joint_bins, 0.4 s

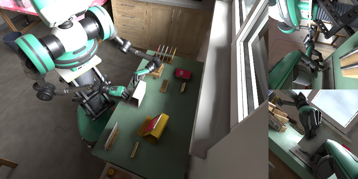R joints -8 13 -45 119 -22 -31 22, 366 97 10, 45 33 -83, 68 48 56, 0, tips 21 44 80, 16 53 126, 6 44 75, -10 40 66, -22 39 60. L joints 6 31 2 103 104 -99 -123, 373 166 61, 29 -68 -68, 67 65 -36, 0, tips 13 -38 124, 24 -50 125, 6 -53 123, -10 -43 56, -22 -42 50. Torso joints 253. Base. Camera 821 -292 843, -44 44 -79, 73 68 -2

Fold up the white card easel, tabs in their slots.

128 128 128 128 128 128 128 0 128 128 128 129 126 127 128 128 128 128 128 128 128 128 128 126 128 128 130 125 129 125 0 129 128 128 128 128 128 128 128 128 128 128 128 128 128 128 128 128 128 128
